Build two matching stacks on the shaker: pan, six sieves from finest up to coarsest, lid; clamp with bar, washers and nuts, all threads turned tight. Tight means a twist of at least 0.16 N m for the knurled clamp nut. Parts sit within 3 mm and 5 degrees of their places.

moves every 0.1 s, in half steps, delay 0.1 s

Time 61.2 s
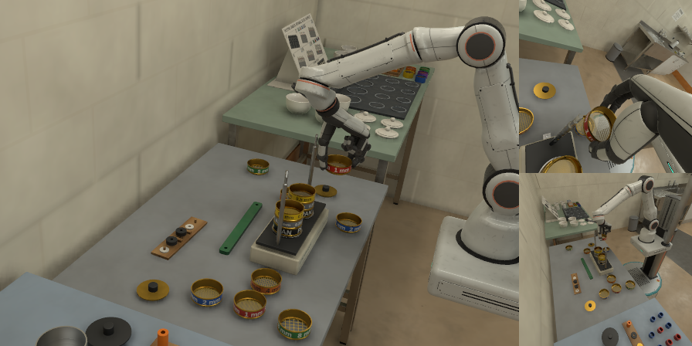C528 R572686631500600501590499543073t522518676i534613678m509613677r486560580l469559572e634579579

R399522462
R420542480497498503500
R446554493
R473550498
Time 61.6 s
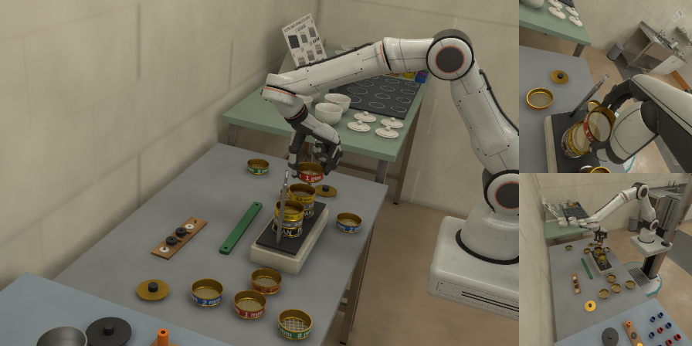C528 R553692624501600501590498544073t522518676i534613678m509613677r486560580l469559572e619588579

R490540498
R500520500
hold
hold
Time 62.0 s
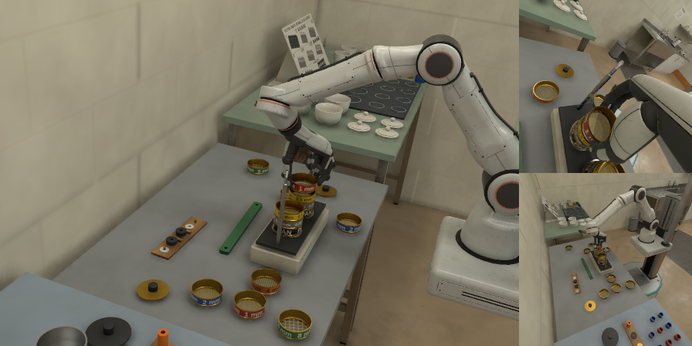C528 R551699624500600500590500544073t522518676i534613678m509613677r486560580l469559572e614591580

R503506503
R503512503
R503512500
R503508500
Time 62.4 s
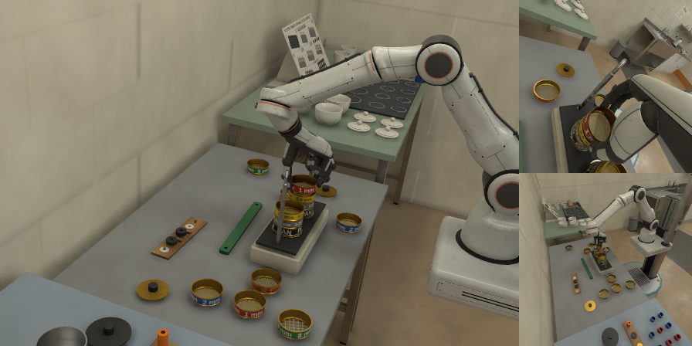C528 R551701624500600500590500544073t522518676i534613678m509613677r486560580l469559572e614592580

hold
hold
hold
Rt500509499i499496500m500495499
Rt499500500i500499500m500499500
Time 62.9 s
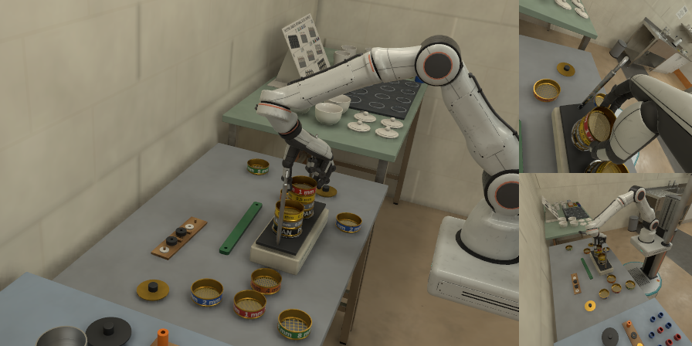C528 R551702624500600500590500544073t522518676i534613678m509613677r486560580l469559572e613592581

R500496500t500499500i500501500m500501500
R500494500t500499500i500502500m500502500
R503490500t500499500i500503500m500503500
R503482500t500498500i500503500m500503500
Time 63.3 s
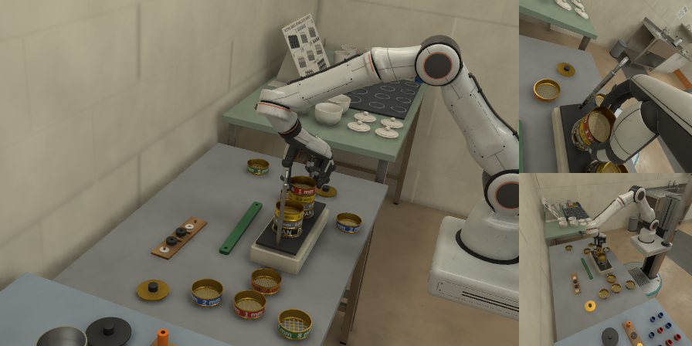C528 R551702624500600500590500544077t521516676i534614678m509614678r486560580l469559572e613592581

R503462497500498500500t500492500i500508500m500508500r500500504l500498504
R504442490500492500500t500492500i500509500m500509500r500498505
R509430463500482500500r500496506l501498508
R514426431500474500500r500498507l501498506
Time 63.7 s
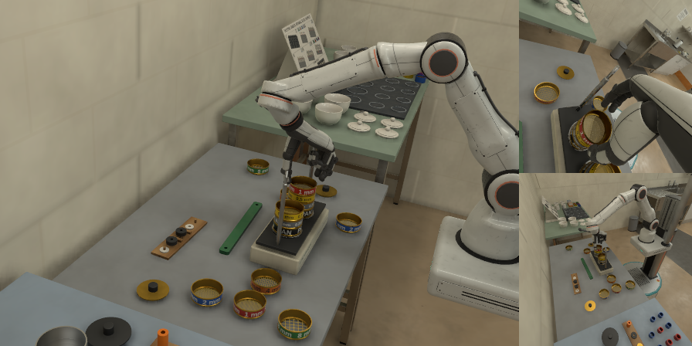C528 R551694623500600500588500547091t521510677i534622678m509622678r486559583l469557575e617589579

R513440404501466499500r500499506l500500505
R510462390500462497500r500501505l500500502
R506482383499458499500r500500503l501500503
R499496381499454499500r500500503l501500502
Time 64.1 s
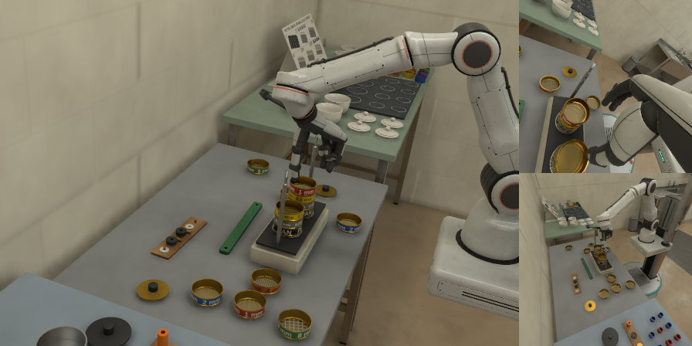C528 R553681601500600500572500570096t521507676i534625678m509625678r486557591l469556582e631579566

R492510382499454499500l501500502
R482522384497452500500l500499501
R473534389497450500500l500499501
R465542395499448501500
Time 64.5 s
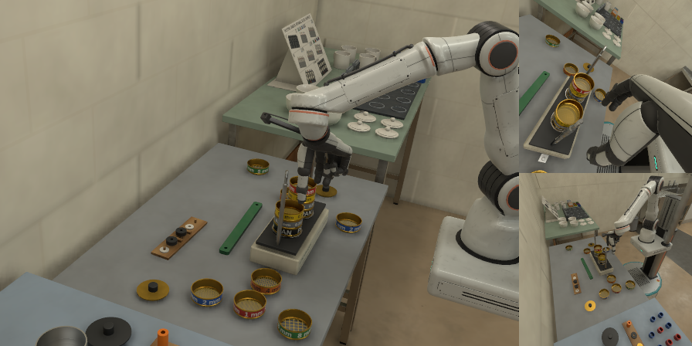C528 R550684575500600501542499591096t521507676i534625678m509625678r486557594l470556584e634578558

R458548402499450501500
R452552407496450501500
R443558413496450501500
R439560420496452501500
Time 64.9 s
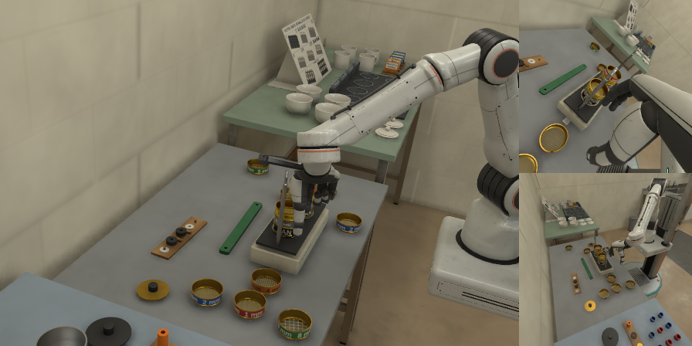C528 R541695554501600501505499600096t521507676i534625678m509625678r486557594l470555585e628582550

R433566425497454503500
R433568434497456503500
R436574442497460503500
R441576454497466503500
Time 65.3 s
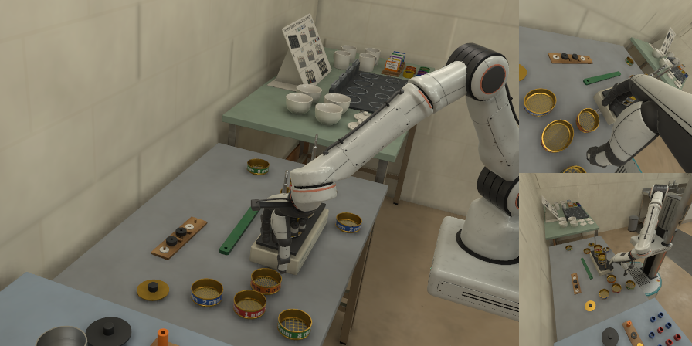C528 R528707539501600501475499597096t521507676i534625678m509625678r486557594l470555585e621588544

R455572468497474503500
R469562483497480503500
R485550493497486503500
R494536500497492503500
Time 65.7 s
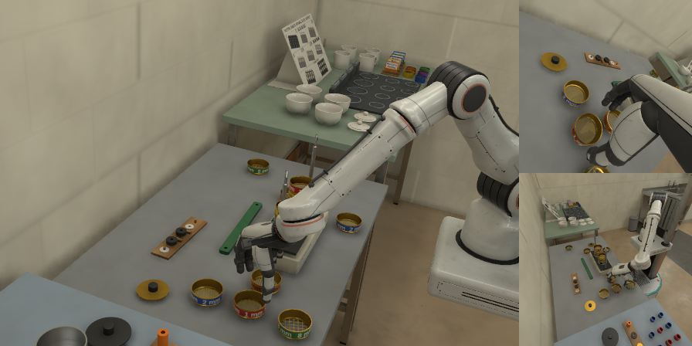C528 R518723531502600501455500589096t521507676i534625678m509625678r486557594l470555585e612597539

R499520504
hold
hold
hold
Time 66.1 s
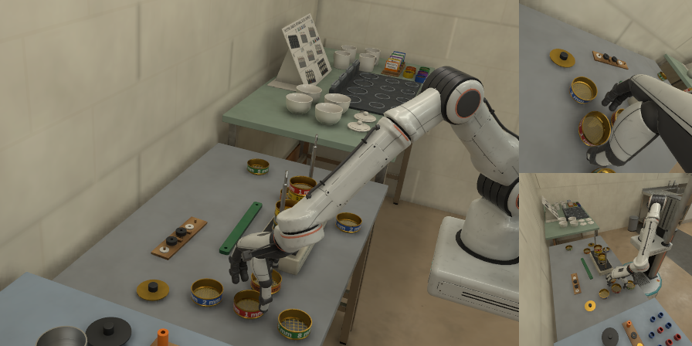C528 R517728530501600500451500587096t521507676i534625678m509625678r486557594l470555585e610598538

hold
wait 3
R501514504t500506500i499493500m500494500
R501528504t500512500i499488500m500489500
R500536503t500513500i500487500m500488500
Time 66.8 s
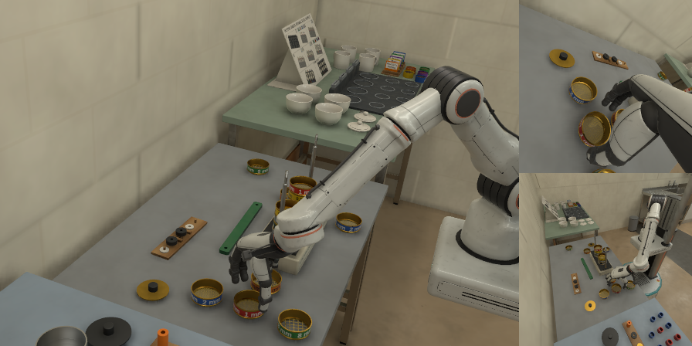C528 R517729531500600500452500588094t521508676i534624678m509624678r486557594l470555585e610599538

R500532500t500510500i500495500m500495500
R501522501t500498500i500496500m500495500
R503514503t500505500i499498500m500498500r500500499l501500499
Rt501512499i499494500m500495499r500500496l501501496
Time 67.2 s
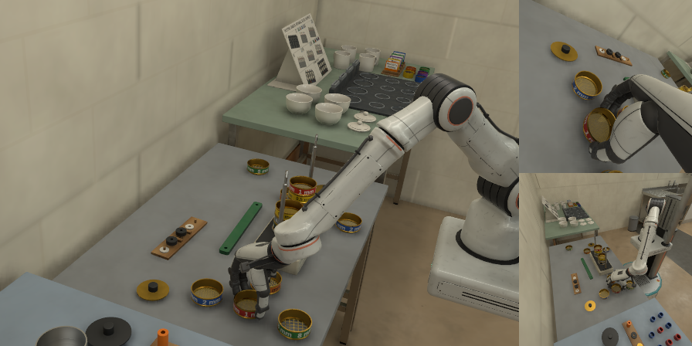C528 R517737531501600500452500588076t521517677i534614678m509614678r486557594l470555585e607602537

Rt501520498i499493499m500494498
Rr500500496l501501496
Rt501519498i499490499m500491499r500500496l501501496
R503498500r500500496
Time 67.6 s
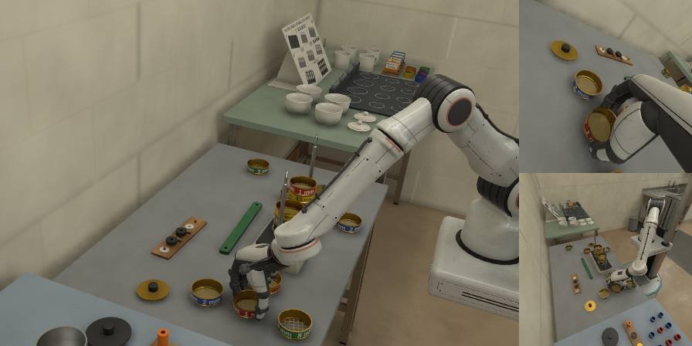C528 R517737531500600500452500588073t521519676i533613678m509613677r486557590l470556581e607603537

Rr500501496l500501497
Rr500501496l500501497
hold
Rr499501496l500501497
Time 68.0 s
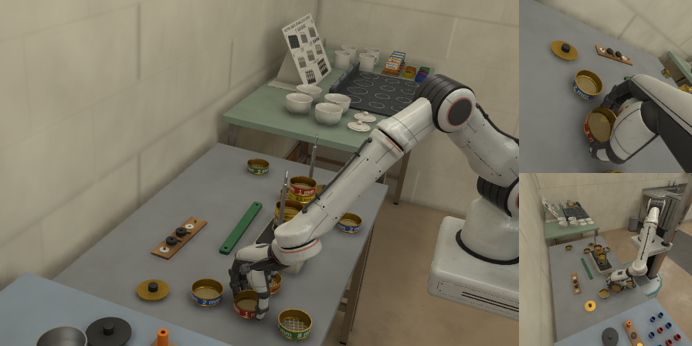C528 R517737531500600500452500588073t521518676i533613678m509613678r486558584l470558576e607603537

hold
hold
R503472500r500502498l500501498
R507442502
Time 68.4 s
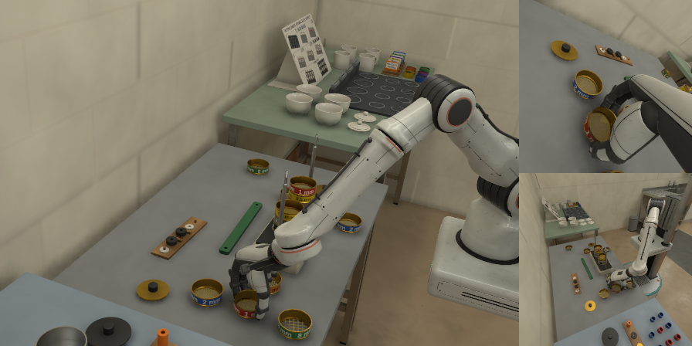C528 R517737531501600500452500588073t521518676i533612678m509613678r486558581l469559574e607602537

R520414509
R539404520500502500500r499502499
R558404531500504500500
R570414541
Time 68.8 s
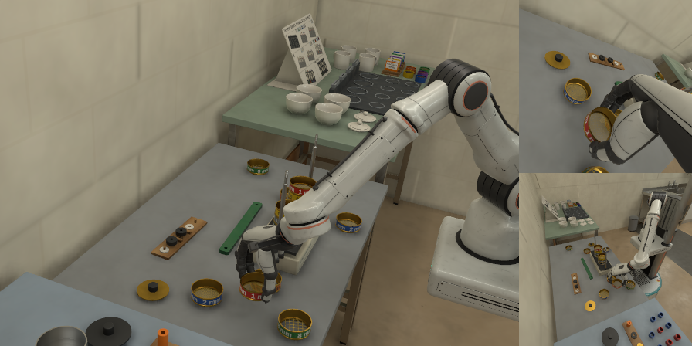C528 R521721533500600500452500588073t521518676i533612678m509613678r486560579l469560572e616593541

R577424551501504499500
R581430558
R577438565500504497500
R571442573
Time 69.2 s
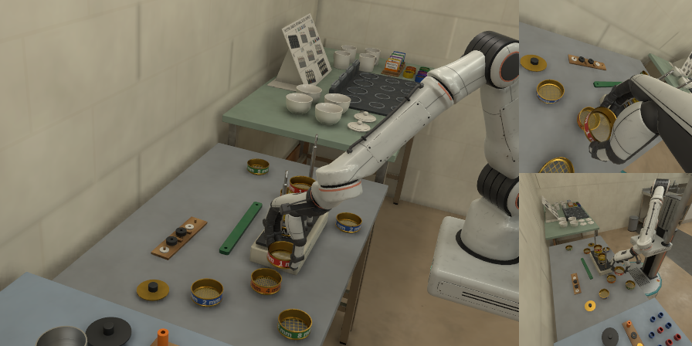C528 R539703545499600500454500589073t521518676i533612678m509613678r485561579l469560572e639577553

R564444583501504499500
R554446590501504499500
R537450601501504499500
R518458608501504499500
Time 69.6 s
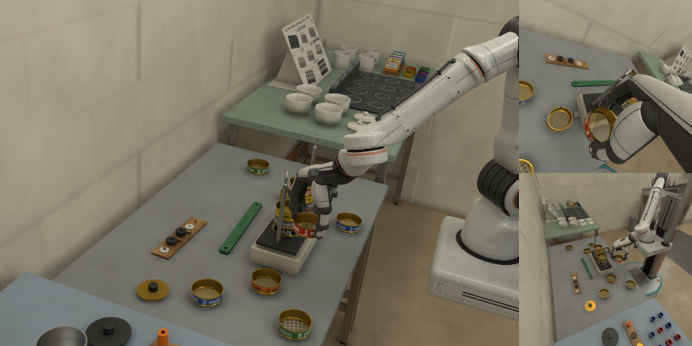C528 R550692561499600499456500590073t521518676i533612678m509613678r485561579l469560572e654572560

R495470613503504497500
R477486611503504497500
R460508600
R452526586503504500500
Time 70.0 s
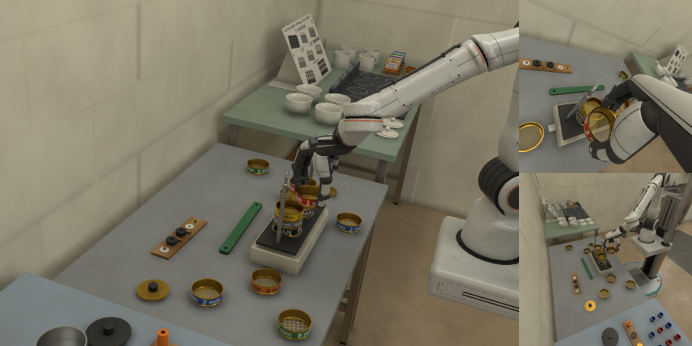C528 R549686587501600499458501591073t521518676i533612678m509613678r485561579l469560572e656572565

R457542559
R470550535
R486546517503500503500
R496534507
